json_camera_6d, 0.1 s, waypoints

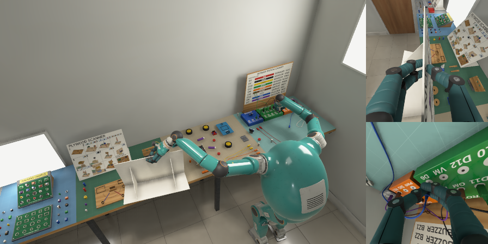R 891 -116 2171, 34 35 87, -93 4 36, 0, tips 0 -7 145, 12 -4 141, -12 11 146. L -205 223 1429, -72 59 35, -17 -65 74, 0, tips 0 5 145, 12 -11 145, -12 -7 145. Base. Camera 2305, -8 -75 -66
{"right": {"position": [0.891, -0.116, 2.171], "rotation": [-0.094, 0.935, -0.342, -0.934, 0.036, 0.356], "gripper": 0.000, "thumb": [0.000, -0.007, 0.145], "index": [0.012, -0.004, 0.141], "middle": [-0.012, 0.011, 0.146]}, "left": {"position": [-0.205, 0.223, 1.429], "rotation": [-0.669, -0.474, -0.572, -0.171, -0.652, 0.739], "gripper": 0.000, "thumb": [0.000, 0.005, 0.145], "index": [0.012, -0.011, 0.145], "middle": [-0.012, -0.007, 0.145]}, "base": [0.000, 0.000, 0.000]}

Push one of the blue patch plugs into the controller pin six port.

{"right": {"position": [0.891, -0.113, 2.174], "rotation": [-0.094, 0.936, -0.340, -0.934, 0.035, 0.355], "gripper": 0.000, "thumb": [0.000, 0.017, 0.130], "index": [0.012, -0.016, 0.133], "middle": [-0.012, -0.023, 0.125]}, "left": {"position": [-0.204, 0.223, 1.428], "rotation": [-0.669, -0.475, -0.572, -0.170, -0.651, 0.740], "gripper": 0.000, "thumb": [0.000, -0.021, 0.128], "index": [0.012, 0.012, 0.134], "middle": [-0.012, 0.021, 0.128]}, "base": [0.000, 0.000, 0.000]}
